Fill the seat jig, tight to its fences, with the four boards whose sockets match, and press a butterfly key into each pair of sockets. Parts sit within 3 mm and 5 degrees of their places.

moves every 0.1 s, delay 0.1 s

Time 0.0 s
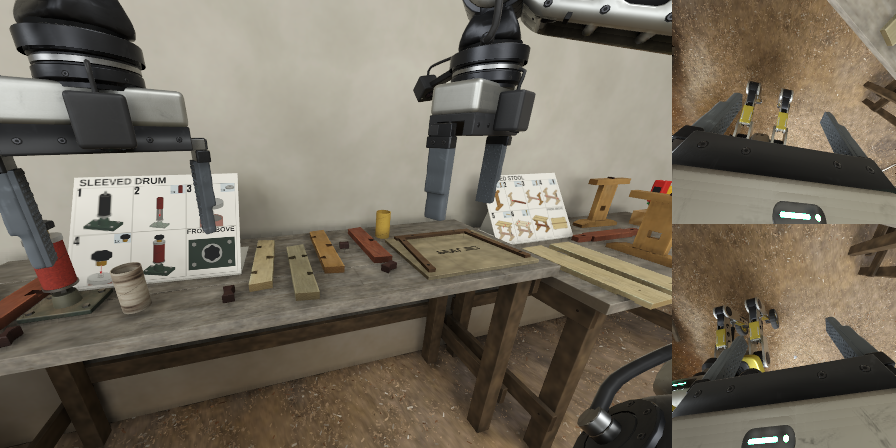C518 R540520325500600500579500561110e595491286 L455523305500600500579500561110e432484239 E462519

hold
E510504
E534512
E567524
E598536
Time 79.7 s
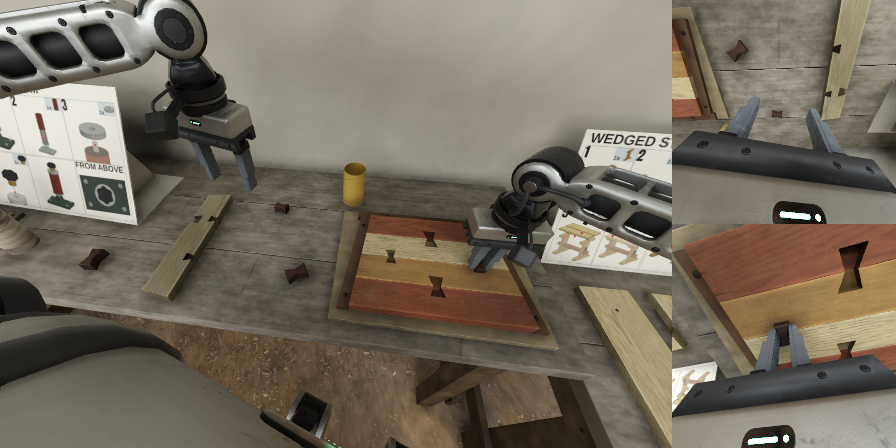C547 R572606319500600500401500514017e609542257 L457569339500600501408500540066e394521304 E524548

hold
R500499500
hold
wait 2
R500485500 L505506496500495500494
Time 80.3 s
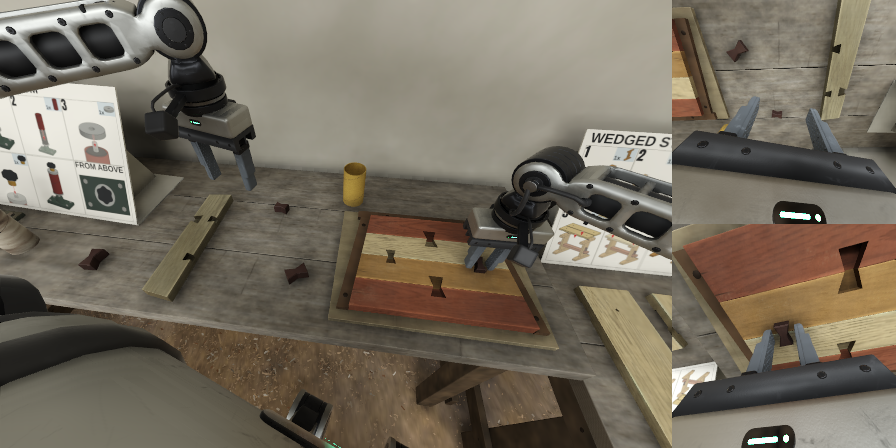C547 R572606319500600500401500514030e609542257 L457569339500600501408500540066e394521304 E524548

R501471499 L511513491500489500500
R505468494 L516518487500485500500
R510472487 L518520485499483500500
R518477477 L520521484500482499500e509497509
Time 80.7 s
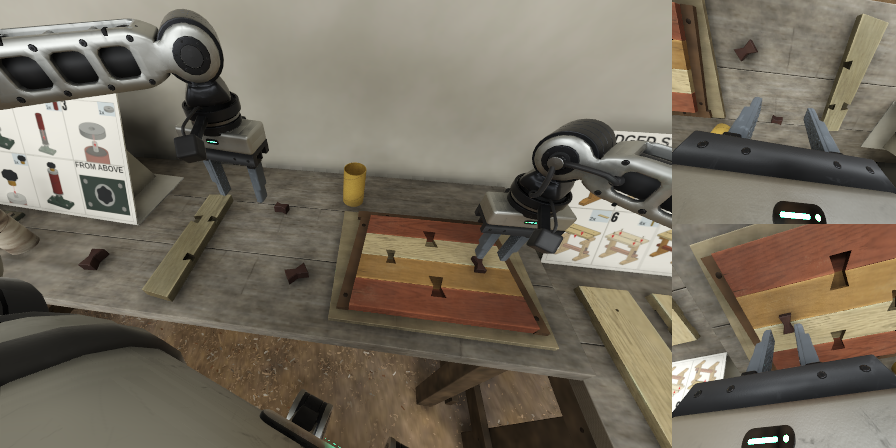C547 R573594317501600501401500514030e611538256 L462575335500600500403500523060e396521306 E524548

R525481469 L520521484500482499500
R530482463 L520520484500482500500
R531481462500500501500 L519522484500481500500
R531480461 L519522484500481500500
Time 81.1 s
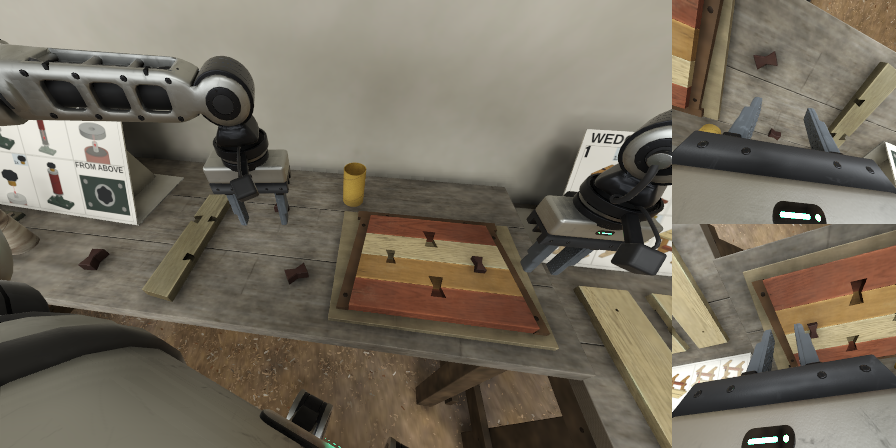C547 R584585303500600501401500514030e619533242 L471584328500600500400500495060e401520311 E524548

R531480461 L519522485500481500500
R531481461 L519524485500482499500
R532481461 L517527486500484499500e519504514
R531480461 L512528490500489500500e516506512
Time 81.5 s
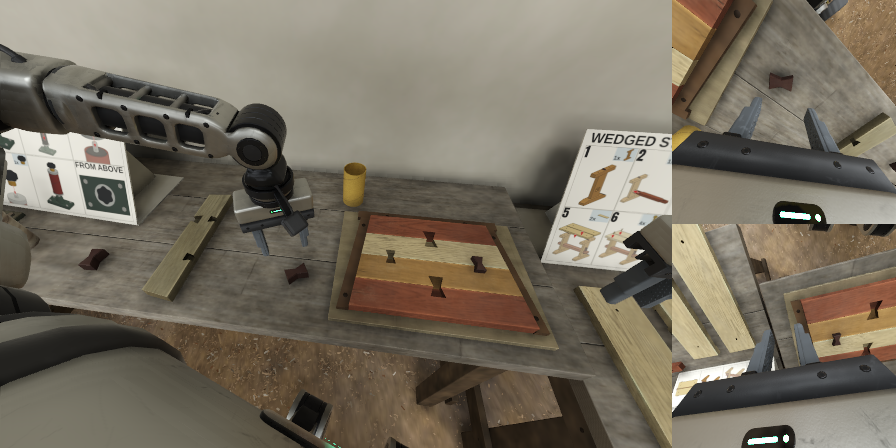C547 R598577285500600501401499514030e626530221 L479595321500600500405500468060e408521317 E524548

R530481463e501493456 L506526495500494500500e511508508
R525484469e498493464 L502517498
R518489477 L500508500
R510496488
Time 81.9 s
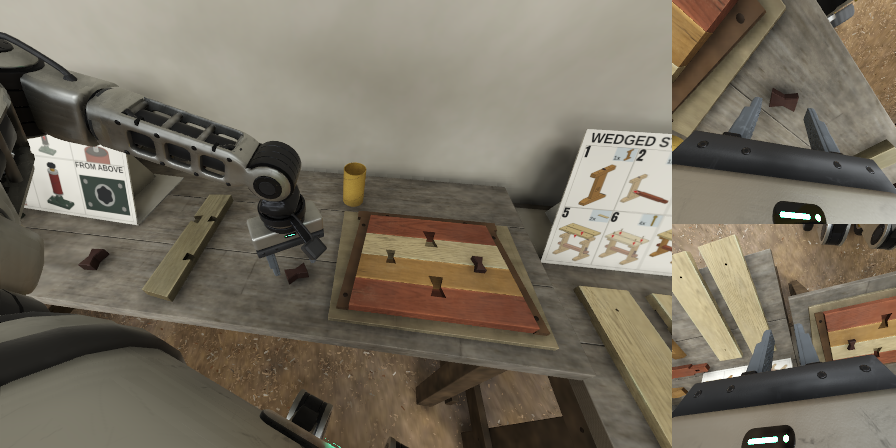C547 R610569270500600501401499514030e626527202 L482604319500600500408500460060e414524321 E524548

R504501497
hold
R500501500
hold
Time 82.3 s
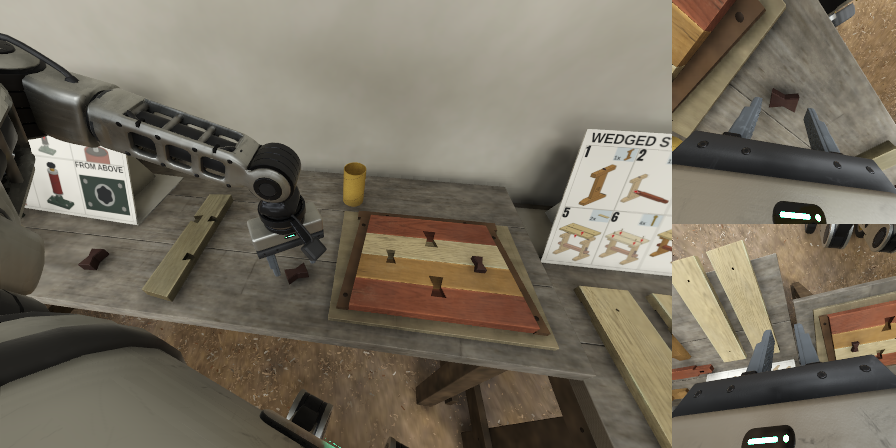C547 R611569268500600501401500514030e626527198 L482604319500600500408500460060e414524321 E524548

hold
L500509501
L500517501500499500500
L500516500
L500511500
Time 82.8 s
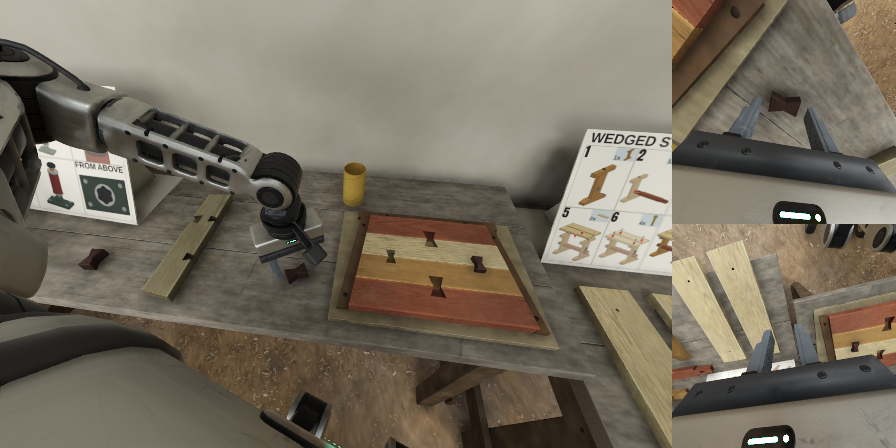C547 R611569268500600501401500514030e626527198 L482609319500600500408500460060e415526322 E524548

L500506500
hold
hold
L500500500500500500460
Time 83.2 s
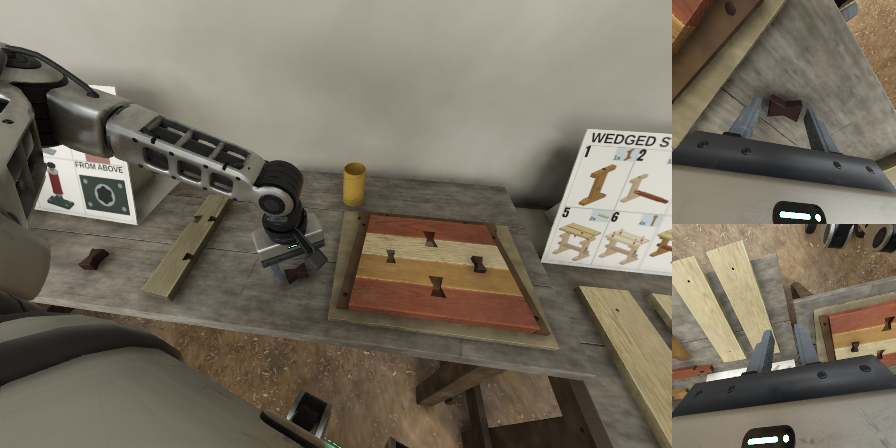C547 R611569268500600501401500514030e626527198 L482611319500600500409500460060e416527322 E524548

L500500500500500500460
L500500500500500500460
L500500500500500500490
L500500500500500500490
L500500500500500500490
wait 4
L500485500
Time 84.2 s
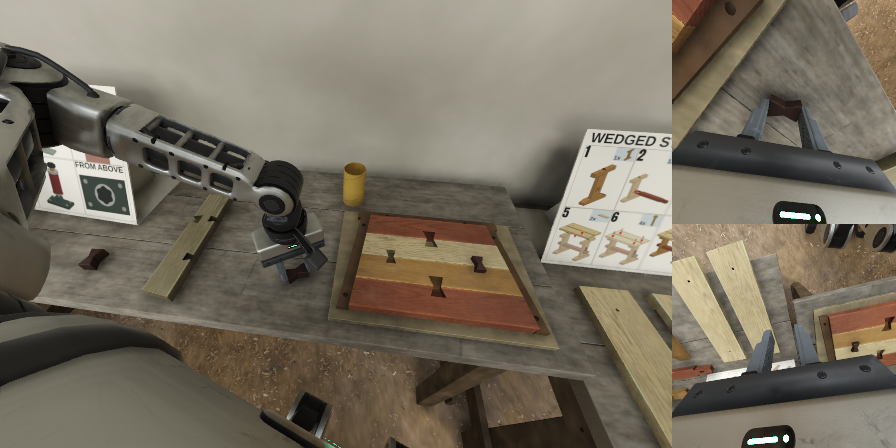C547 R611569268500600501401500514030e626527198 L482611319500600500409500460041e416527322 E524548

L500469500
L502459500
L505458499500498501500e501480498
L511470498500495501500
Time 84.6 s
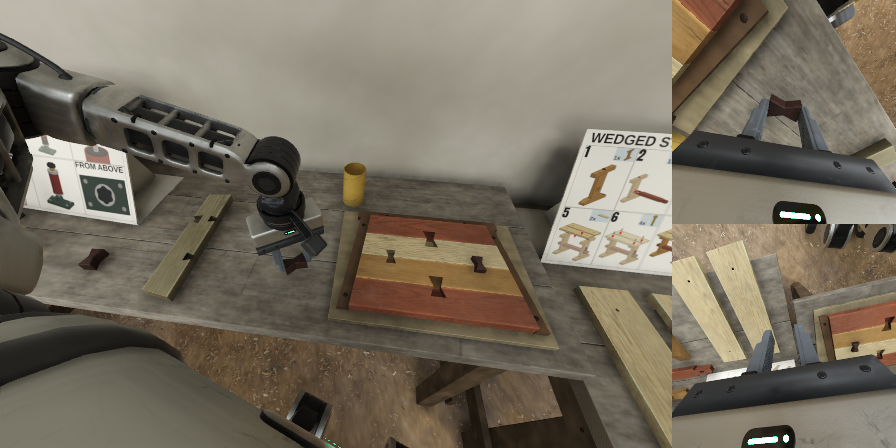C547 R611569268500600501401500514030e626527199 L482600319500600500409500459041e413523320 E524548

L518485497500493501500
L528495496500488500500
L537499494500484500500
L542501493500482500500
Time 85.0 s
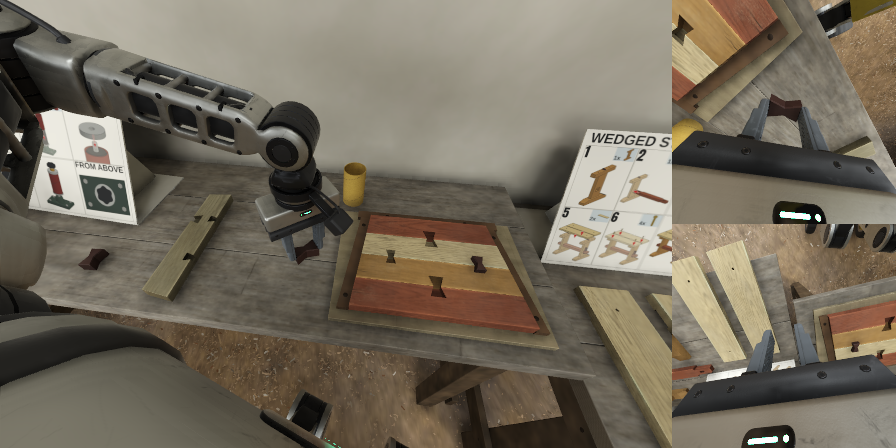C547 R611569268500600501401500514030e626527198 L490591318499600500414499449041e421518324 E524548

L543501493500482499500e548496512
L543500494500481499500
L543500494501481500500
L543500493501481500500
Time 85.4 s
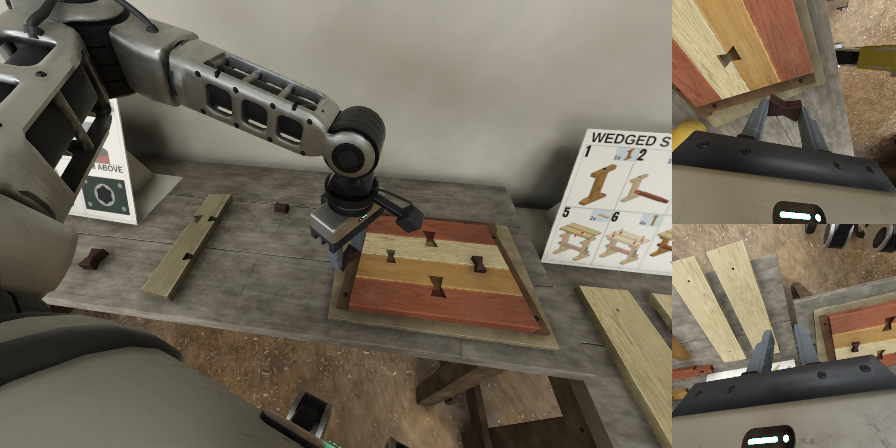C547 R611569268500600501401500514030e626527199 L511591314499600500434499424041e447516330 E524548

L543500493500481499500
L543500493500481499500
L543501493500482500500e544500494
L543500493500482500500
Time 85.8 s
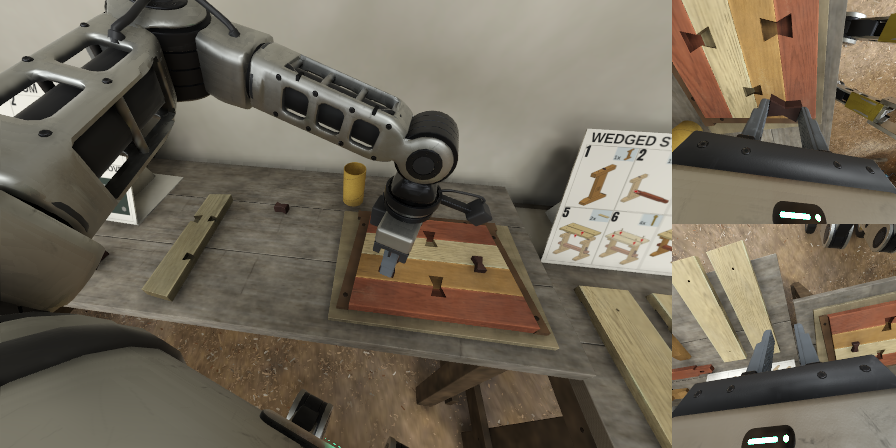C547 R611569268500600501401500514030e626527198 L530591311498600500459499409041e467517329 E524548

L542499494500482499500
L534500495500485499500
L525501496501489499500
L514503498501494499500
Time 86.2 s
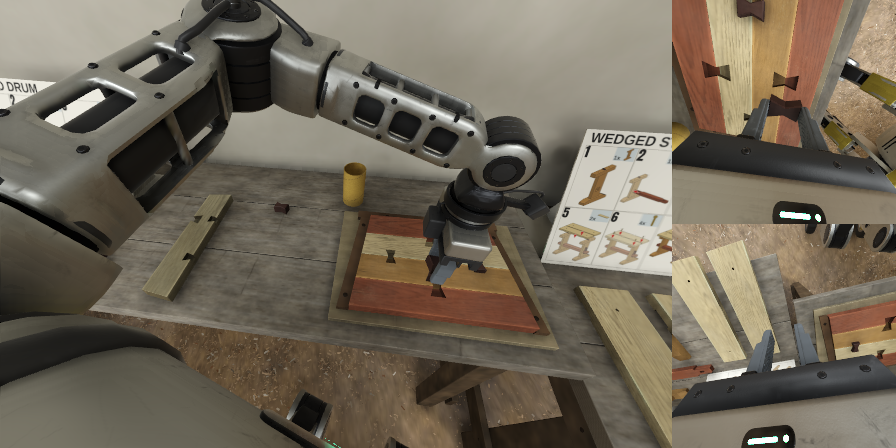C547 R611569268500600501401500514030e626527199 L545591308498600500480499402041e478519325 E524548

L504506499
L500506500
L499504501
hold
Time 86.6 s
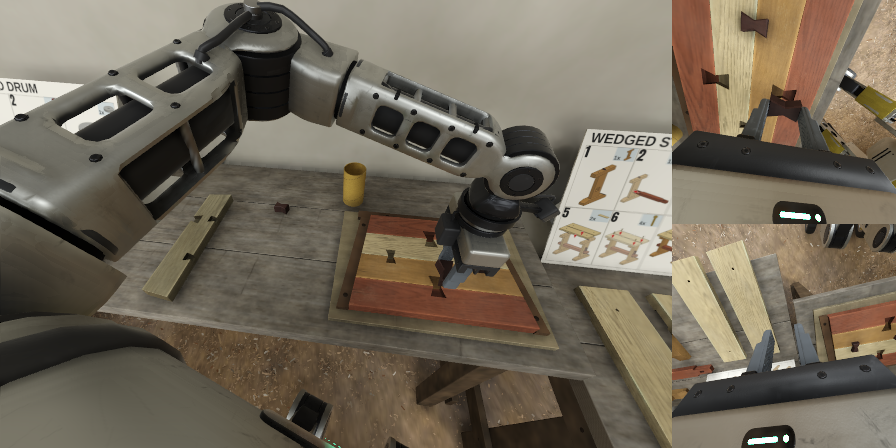C547 R611569268500600501401500514030e626527198 L549593307499600500486500401041e482520324 E524548

L500501500
hold
hold
hold
L500511500499500501500
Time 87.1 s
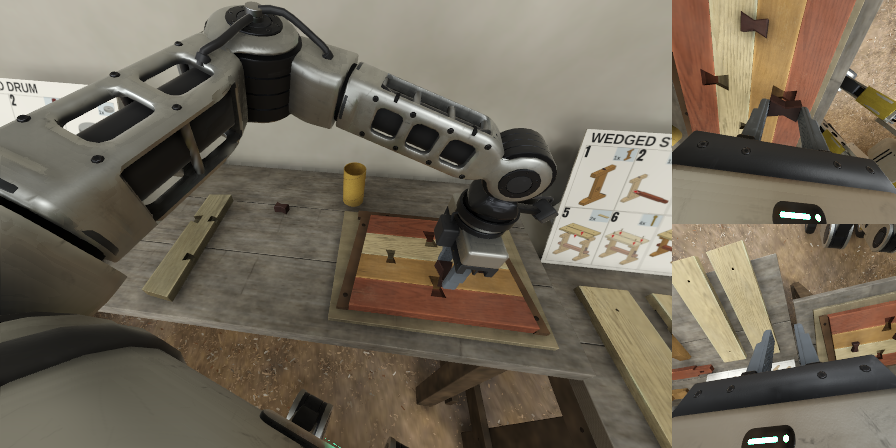C547 R611569268500600501401500514030e626527198 L549594308499600500486500401041e482520324 E524548

L500521500
L500521500e504509499
L500515500500499499500
L500510501
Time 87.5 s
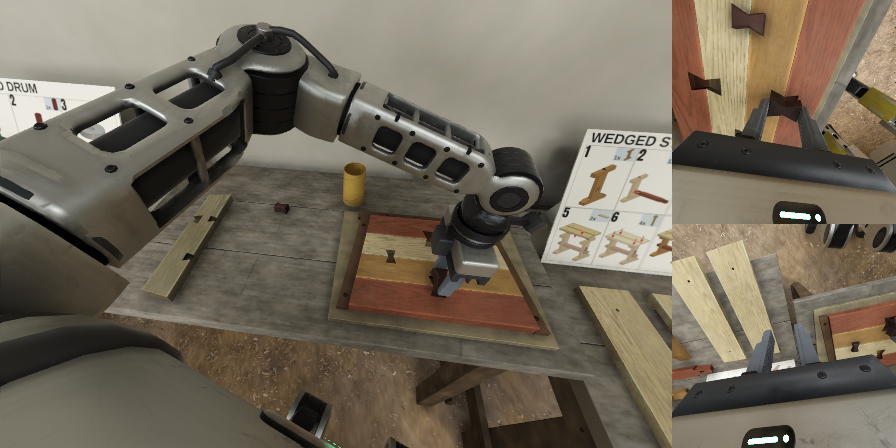C547 R611569268500600501401500514030e626527198 L549601307498600499486499401041e483524324 E524548

L500508501
L500508500
L500509499
L500506500
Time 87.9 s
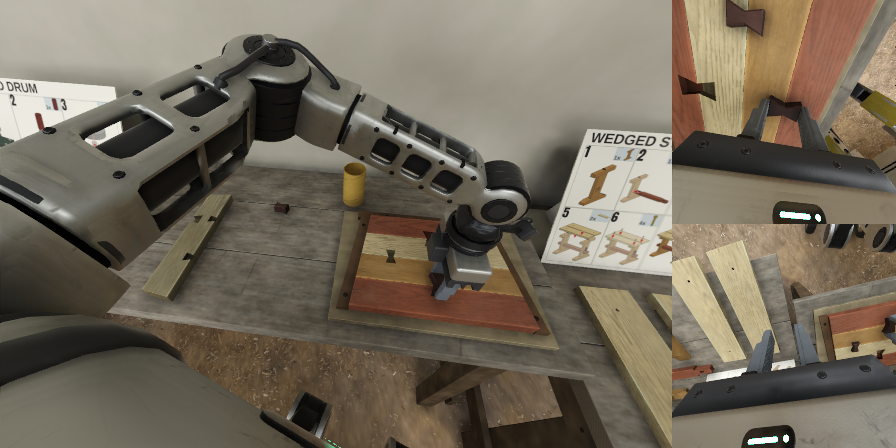C547 R611569268500600501401500514030e626527198 L549605308499600499486499401041e483526324 E524548

hold
hold
L500502500
L500501500500500500514
L500500500
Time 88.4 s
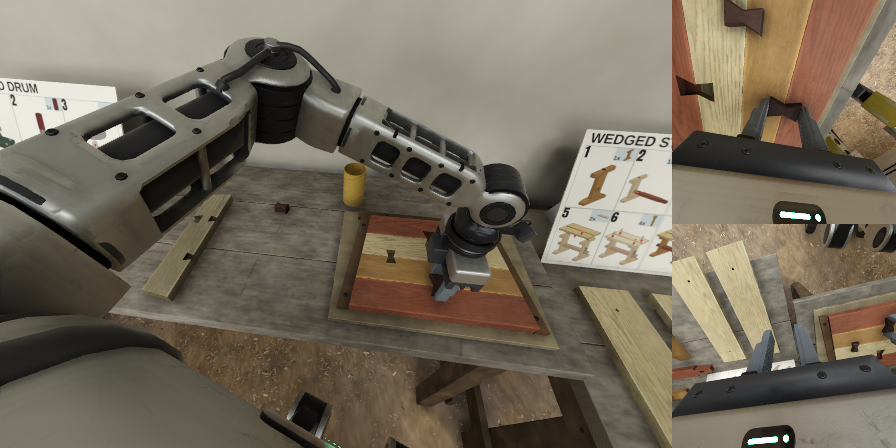C547 R611569268500600501401500514030e626527199 L549605308499600500486500401046e483527324 E524548

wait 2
L500499500
hold
L500499500
hold
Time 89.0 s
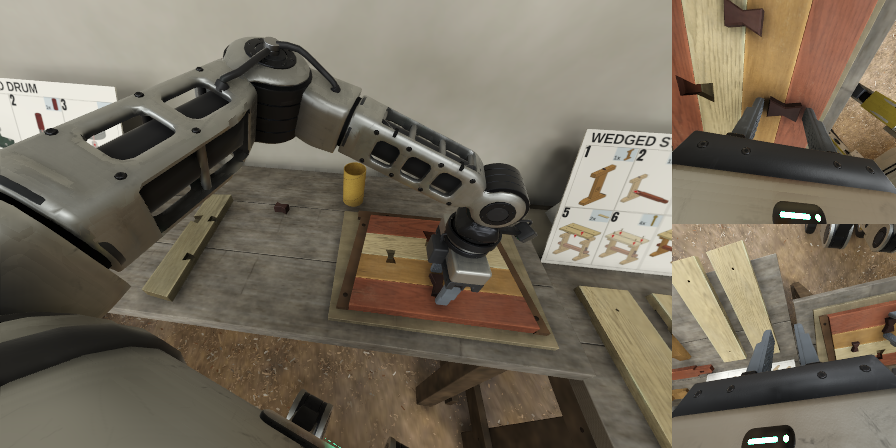C547 R611569268500600501401500514030e626527198 L549605308499600500486500401055e483527324 E524548

hold
hold
L500486500
L498474501500500500481
L492475506500501500500
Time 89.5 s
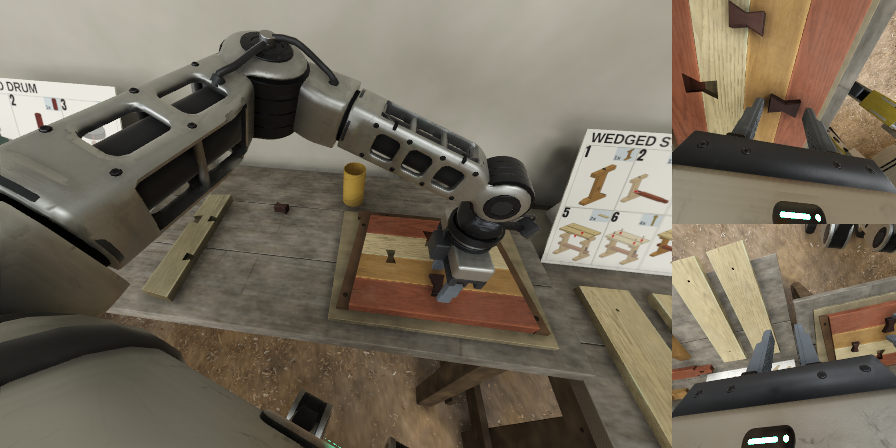C547 R611569268500600501401500514030e626527198 L549601308499600500486500401055e483525324 E524548

L484483511e481486506
L472491520500502500500e471490509
L462498527500503500500e461495511
L458501530500503500500e456498510
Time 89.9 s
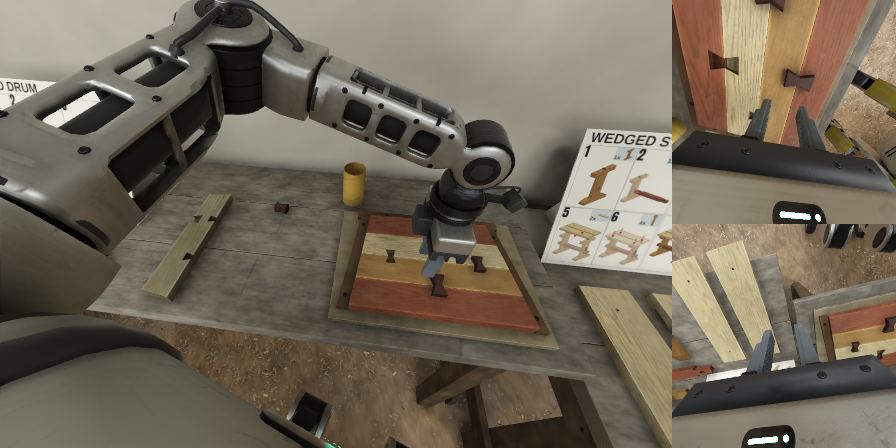C547 R611569268500600501401499514030e626527199 L539594315499600500484500401036e474519327 E524548

L457501531500502500500e456499507
L457501531500502501500e455500504
L456501530500503501500e457500501
L456501530500503500500e458499498
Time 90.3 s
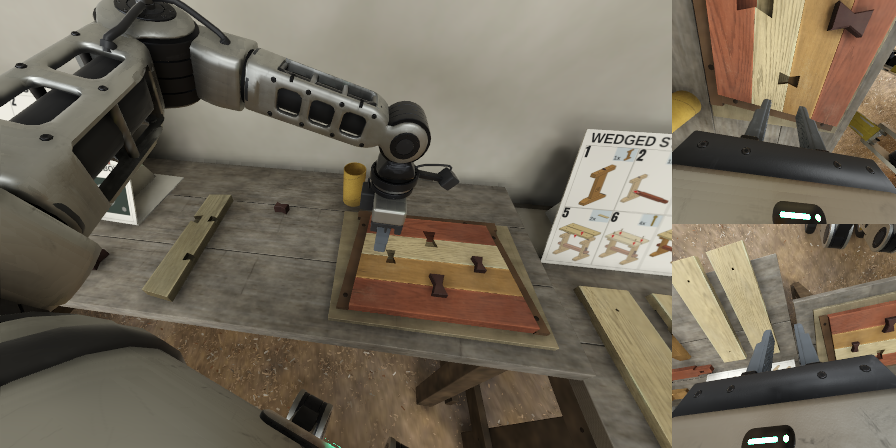C547 R611569268500600501401499514030e626527198 L518595330499600500479500402036e449519330 E524548

L457501531500503500500
L457501531500503501500
L457501531500502501500
L457501531500502500500
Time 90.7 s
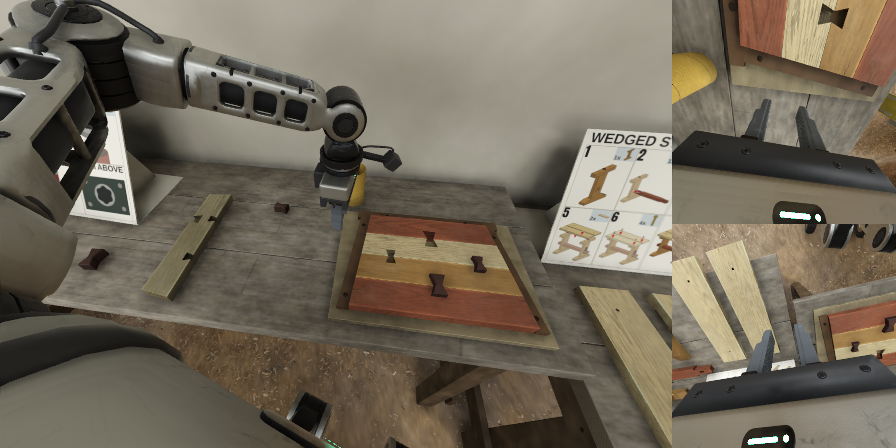C547 R611569268500600501401499514030e626527198 L499595344499600500475499403036e432520328 E524548

L457501531500503500500e470501490
L457500531500503500500e474501490
L457501530500503500500e477501490
L458506529
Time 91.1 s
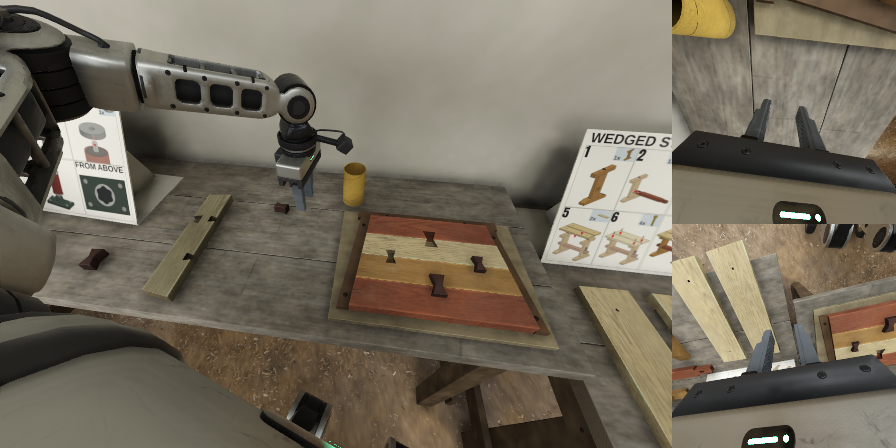C547 R611569268500600501401500514030e626527198 L480596357500600499471499404036e420521324 E524548

L461510528501502500500
L472516520501502501500
L484519511
L494514504
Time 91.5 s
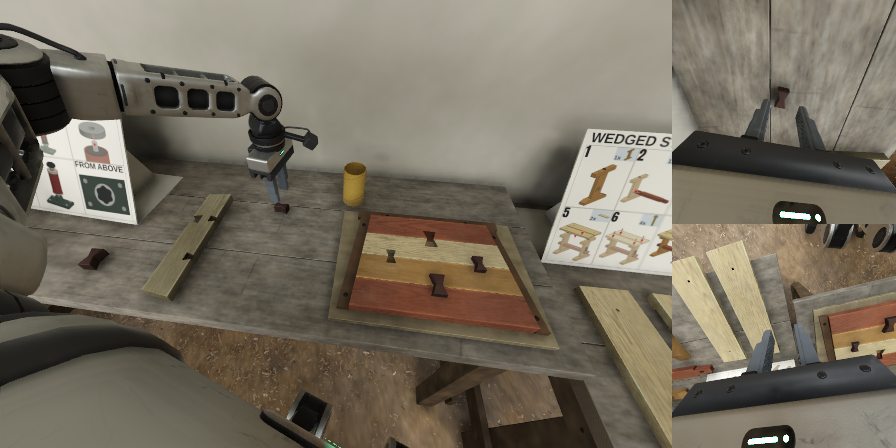C547 R611569268500600501401500514030e626527198 L468601366499600500469500405036e416524322 E524548

L499506502500500500500
L500502500
hold
hold
hold
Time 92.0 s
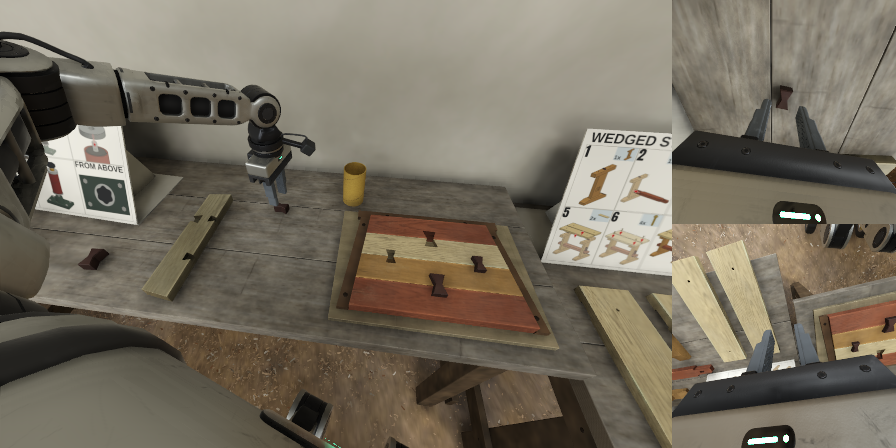C547 R611569268500600501401500514030e626527199 L467604367499600500469499405036e416525322 E524548

L502510500
L503519499501500499500
L502518499
L500511500
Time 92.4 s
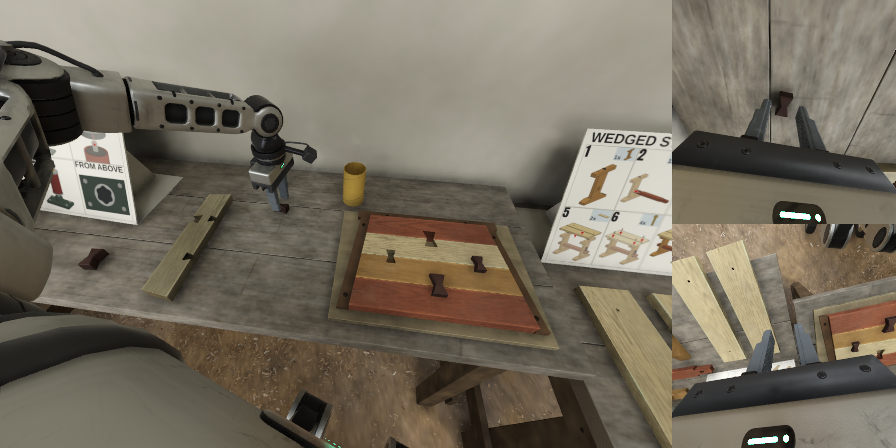C547 R611569268500600501401500514030e626527198 L468609366500600500469500405036e417527323 E524548

L500506500
hold
hold
L500500500500500500464
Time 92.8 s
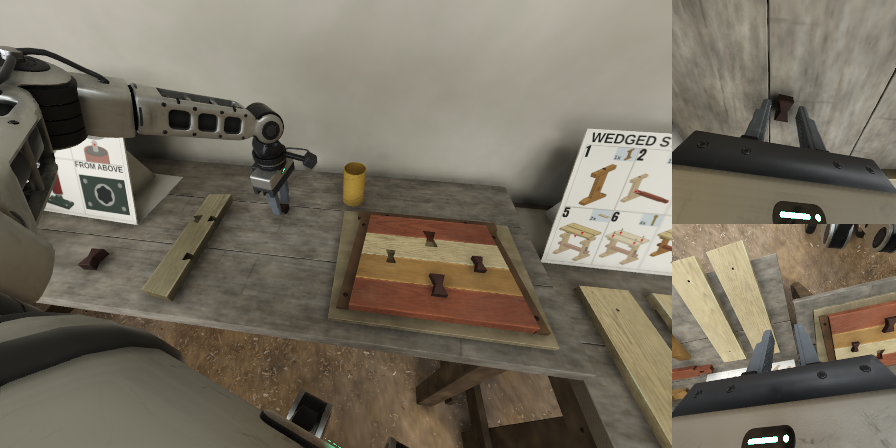C547 R611569268500600501401500514030e626527199 L468611367500600500469500405036e417528323 E524548

hold
hold
hold
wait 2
L500484500
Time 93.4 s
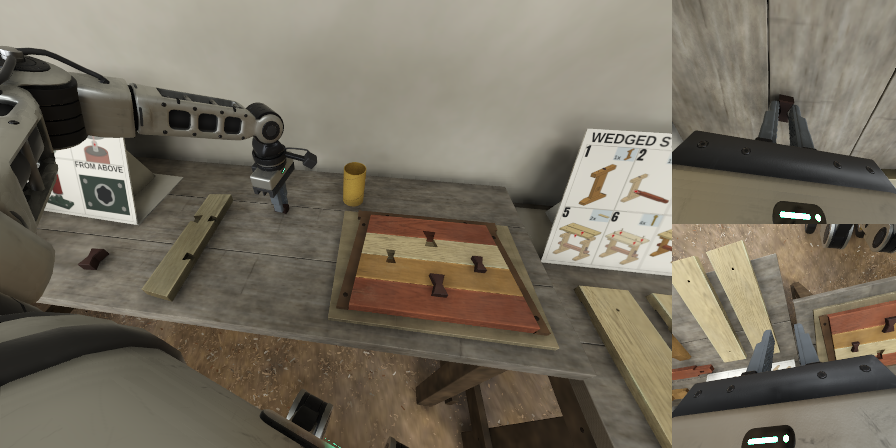C547 R611569268500600501401500514030e626527199 L468611367500600500469500405016e417528323 E524548

L501467500e494485496
L503457499500502500500e496481497
L505457496500504501500
L511470492500507501500
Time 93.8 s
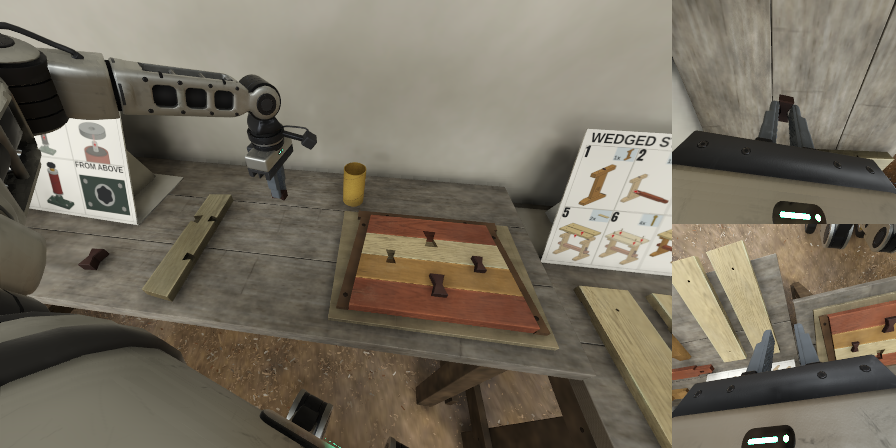C547 R611569268500600501401500514030e626527199 L469597366500600501467501406016e415523322 E524548

L519486488499512500500
L531496481499520500500
L540500474500526500500
L545500470500529500500e523494510
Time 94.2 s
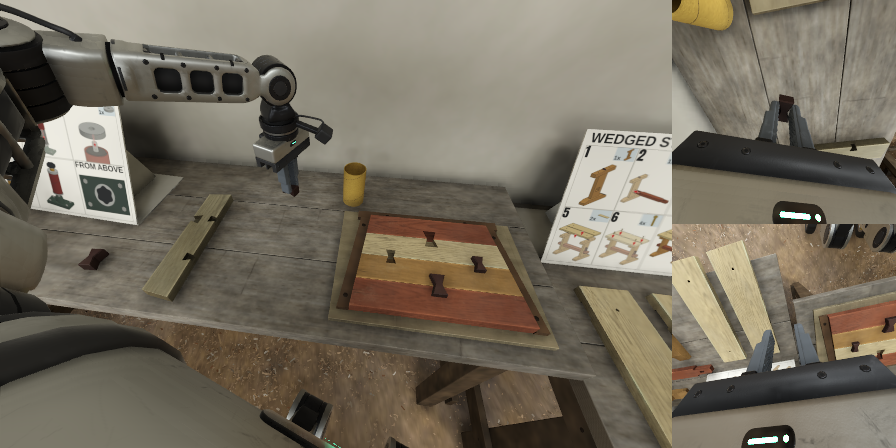C547 R611569268500600501401500514030e626527198 L482591357499600501441500419015e420520324 E524548

L547500469500529500500
L547500469500530500500
L547501469499530499500
L547501469499530499500e537499509
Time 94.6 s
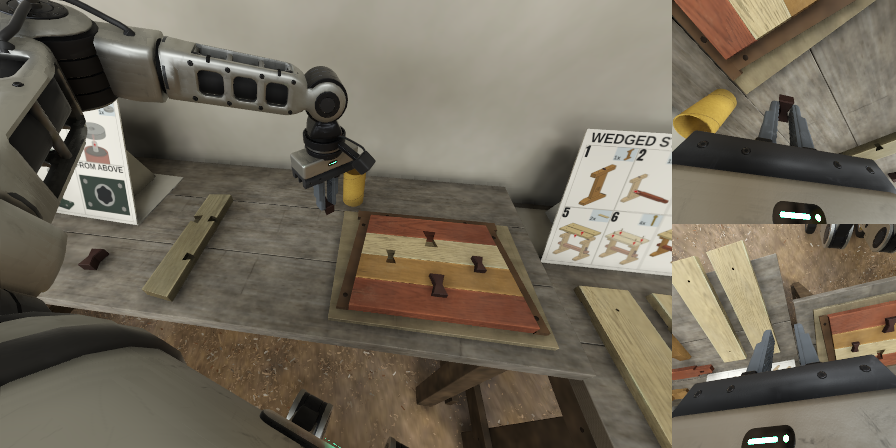C547 R611569268500600501401500514030e626527198 L500591345499600501414500449015e430519327 E524548

L547500469500530500500e540497507
L546500469500530500500e542500505
L545500470499529499500e543500502
L538500475500524499500e536501500
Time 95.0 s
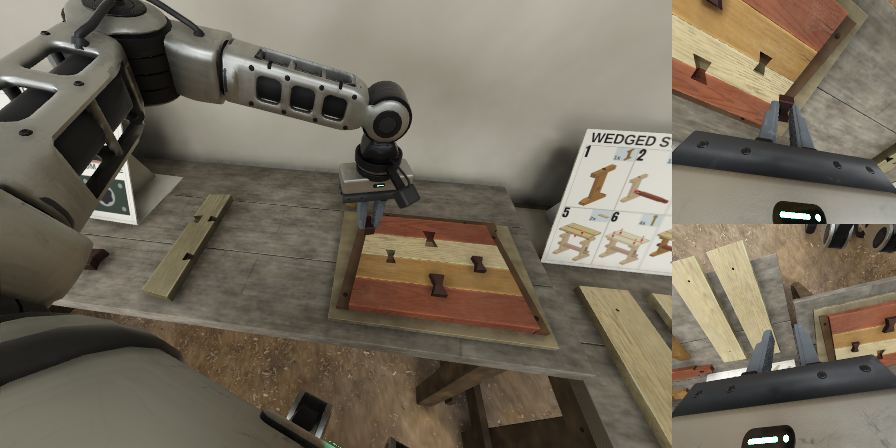C547 R611569268500600501401500514030e626527199 L522591330500600500400500498015e452518330 E524548

L528500482500517499500e527502499
L515503490500509499500
L504506497500503500500
L500506500
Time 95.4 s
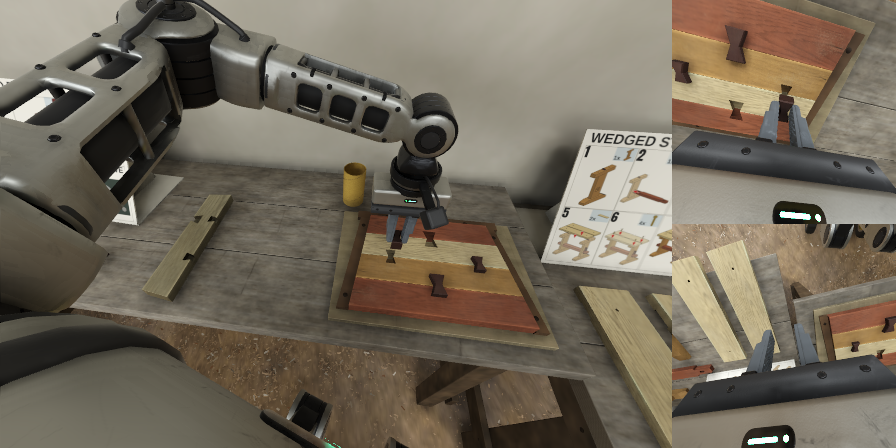C547 R611569268500600501401500514030e626527199 L530592324500600500401500515016e460519330 E524548

L500504501
hold
L499501500
hold
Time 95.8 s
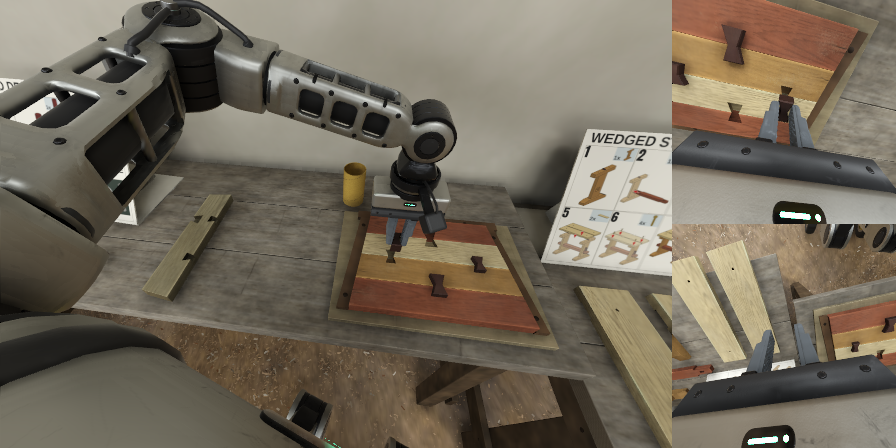C547 R611569268500600501401500514030e626527198 L530594325500600500401500515016e460520330 E524548

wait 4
L500501500
hold
hold
hold
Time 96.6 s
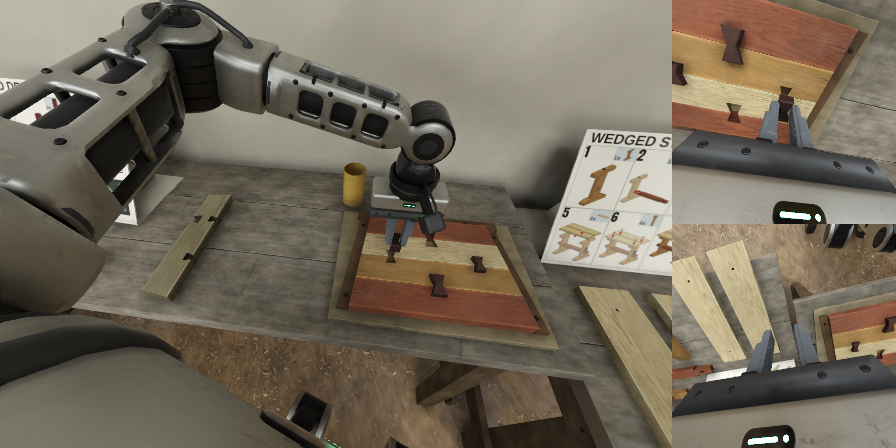C547 R611569268500600501401500514030e626527198 L530594325500600500401500514015e460520330 E524548

L500511500
L500522500501500499500
L500522501
L500515500
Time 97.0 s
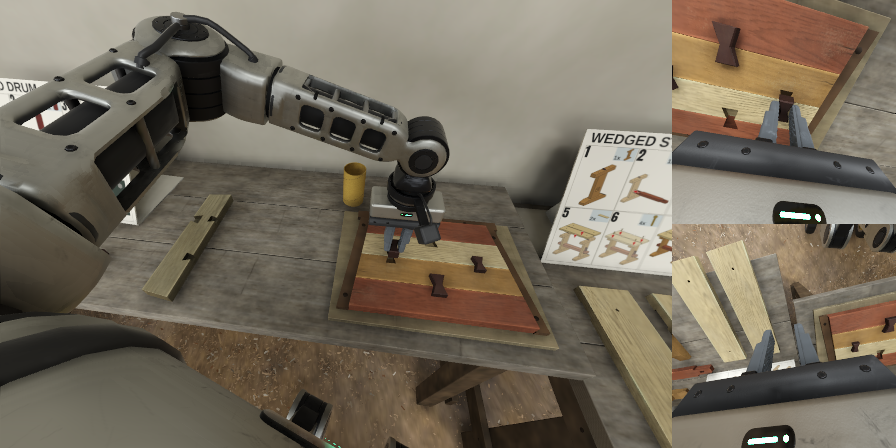C547 R611569268500600501401500514030e626527198 L530601325501600501401501515016e461524330 E524548

L500509500
L500508500
L500509500
L500509500
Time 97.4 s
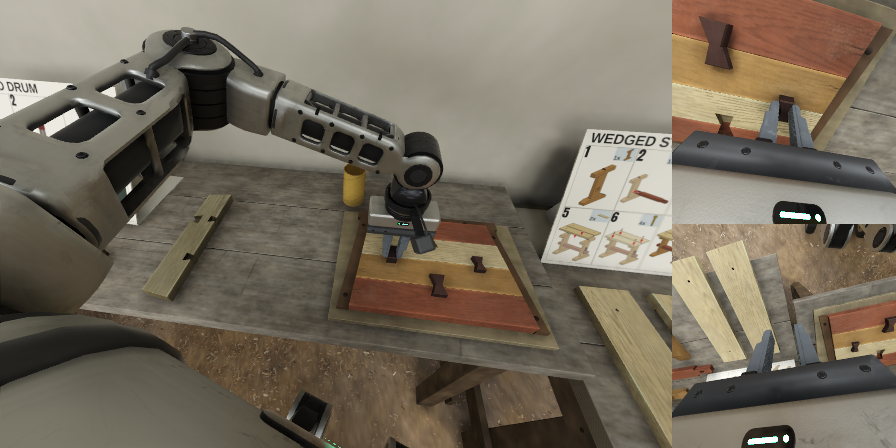C547 R611569268500600501401500514030e626527198 L530605325501600501401501514016e461527330 E524548

L500506500
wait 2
L500502500
L500501500500500500514
L500500500
